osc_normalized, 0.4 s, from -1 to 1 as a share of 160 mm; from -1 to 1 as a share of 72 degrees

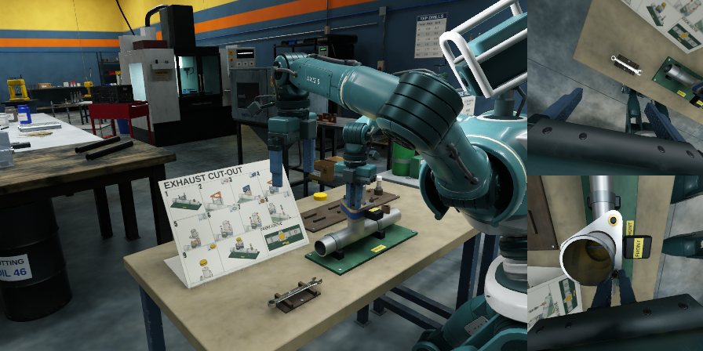R 367 28 153, 0 1 -100, -100 4 0, 14. L 352 371 335, 0 0 -100, 0 -100 0, 110. Base. Camera -58 1002 554, 59 -76 -28, -80 -60 -4

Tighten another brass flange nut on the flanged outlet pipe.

[0.017, -0.006, -0.001, -0.002, 0.008, -0.320, 0.82, 0.000, 0.000, 0.000, 0.000, 0.000, 0.000, -1.00, 0.000, 0.000, 0.000]
